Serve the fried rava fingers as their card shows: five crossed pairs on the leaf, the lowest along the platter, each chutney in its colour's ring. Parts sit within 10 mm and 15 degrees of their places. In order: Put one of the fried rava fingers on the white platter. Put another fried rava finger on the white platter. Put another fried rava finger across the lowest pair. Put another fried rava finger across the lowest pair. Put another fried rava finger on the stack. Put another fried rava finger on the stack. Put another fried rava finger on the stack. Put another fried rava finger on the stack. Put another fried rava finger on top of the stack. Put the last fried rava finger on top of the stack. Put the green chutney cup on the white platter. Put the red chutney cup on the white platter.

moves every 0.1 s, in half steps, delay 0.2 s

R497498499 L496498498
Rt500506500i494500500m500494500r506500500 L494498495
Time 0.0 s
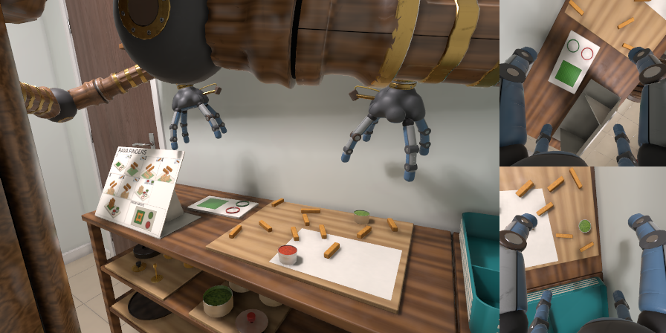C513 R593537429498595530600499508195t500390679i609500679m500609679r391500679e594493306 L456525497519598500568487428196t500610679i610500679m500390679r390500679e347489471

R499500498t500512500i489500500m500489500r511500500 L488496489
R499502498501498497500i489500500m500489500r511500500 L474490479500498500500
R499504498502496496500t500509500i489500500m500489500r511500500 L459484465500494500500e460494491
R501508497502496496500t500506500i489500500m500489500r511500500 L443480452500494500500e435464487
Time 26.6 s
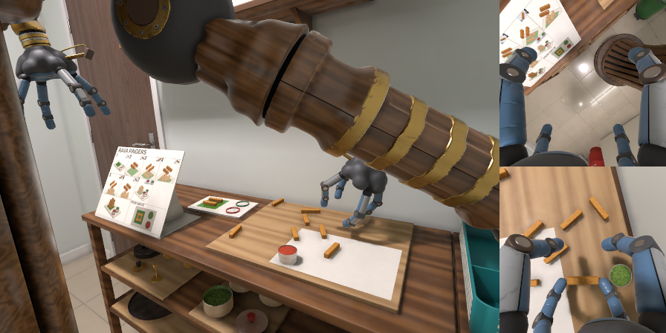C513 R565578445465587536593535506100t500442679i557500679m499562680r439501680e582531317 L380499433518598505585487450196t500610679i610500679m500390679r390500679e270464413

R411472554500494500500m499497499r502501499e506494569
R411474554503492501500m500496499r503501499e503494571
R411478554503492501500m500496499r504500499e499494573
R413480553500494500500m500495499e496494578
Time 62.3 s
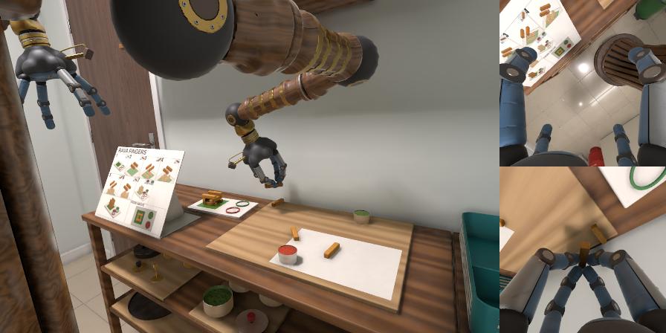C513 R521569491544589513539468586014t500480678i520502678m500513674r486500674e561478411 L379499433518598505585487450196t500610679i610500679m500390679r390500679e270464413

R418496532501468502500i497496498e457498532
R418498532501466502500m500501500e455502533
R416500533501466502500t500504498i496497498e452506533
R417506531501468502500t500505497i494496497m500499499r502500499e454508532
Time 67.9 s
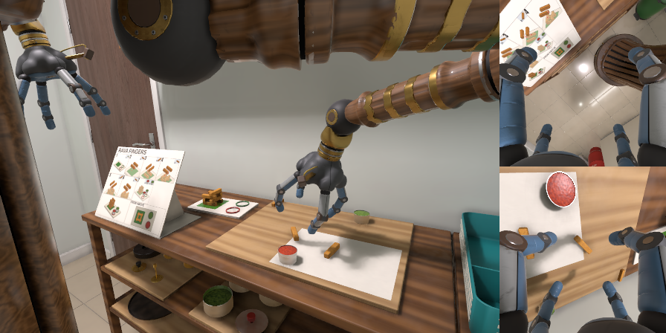C513 R541574424471591531497466594124t500428679i572500679m500572679r428500679e595482304 L380499433518598505585486450196t500610679i610500679m500390679r390500679e270465413

R522514465
R512510479497500502500
R505504489498500501500
hold
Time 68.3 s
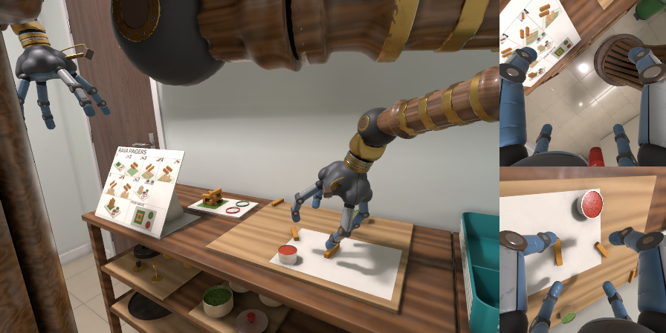C513 R548578414466589530499468595124t500428679i572500679m500572679r428500679e592485295 L380499433518598505585487450196t500610679i610500679m500390679r390500679e270464413

hold
hold
hold
hold
R497500499
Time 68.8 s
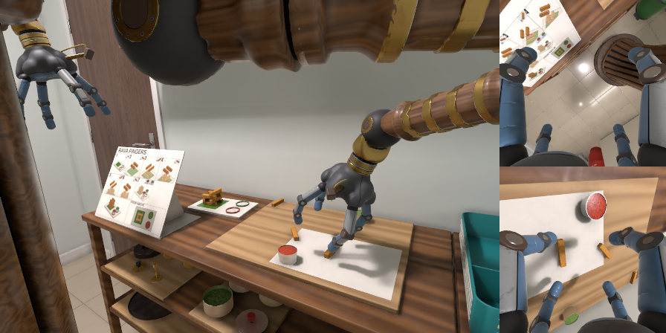C513 R548578413466589530499468595124t500428679i572500679m500572679r428500679e592485294 L380499433518598505585487450196t500610679i610500679m500390679r390500679e270464413

hold
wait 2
R488516508e504510517
R480532514t500503500i497500500m500497500r503500500e507518527
R484536511t500508500i492500500m500492500r508500500
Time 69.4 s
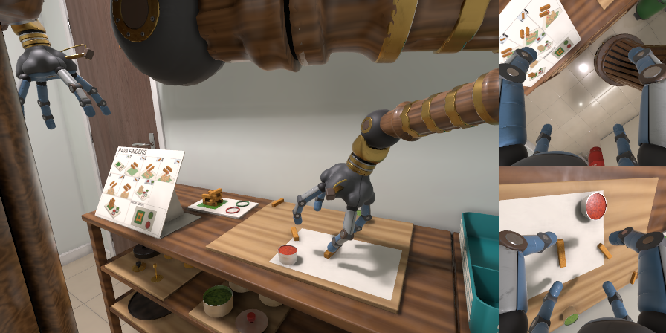C513 R548578413466589530499468595124t500428679i572500679m500572679r428500679e592485294 L380499433518598505585487450196t500610679i610500679m500390679r390500679e270464413

R492532506t500512500i488500500m500488500r512500500
R496522501t500511500i488500500m500489500r512500500
R499512498t500503499i495500499m500495499r505500499
R499506498t500501500i499500500m500499500r502500500
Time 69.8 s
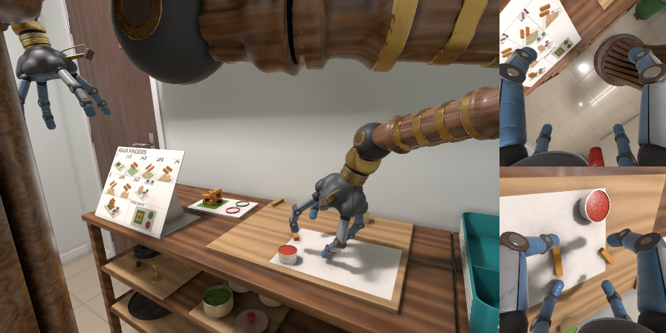C513 R545586416466589529499468595107t500437679i564500679m500564679r436500679e592490299 L380499433518598505585487450196t500610679i610500679m500390679r390500679e270464413

R499502498t500501500i498500500m500499500r502500500
Rt500506499i492500499m500493499r508500499
R499496498t500510498i486500498m500487498r514500497
R493482505t500511498i485500497m500485497r516499496
